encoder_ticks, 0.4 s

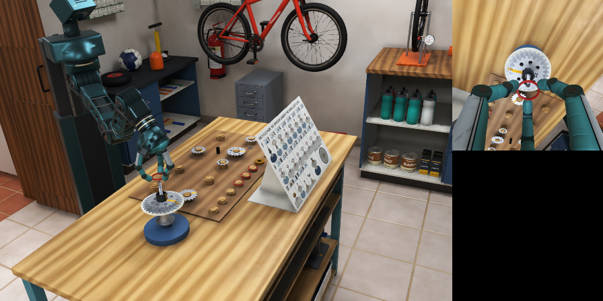R joints 1 68 68 16 -98 164, 680 16 220, 0 1 -100, -92 -39 0, 37, tips 0 -26 152, 24 14 152, -23 13 153. Torso joints 590. Base. Camera 1764 -381 849, -77 46 -45, 54 84 -7
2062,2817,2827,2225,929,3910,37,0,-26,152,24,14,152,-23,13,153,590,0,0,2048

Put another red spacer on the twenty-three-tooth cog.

2061,2802,2832,2223,938,3905,22,0,-22,151,20,11,150,-19,11,151,590,0,0,2048
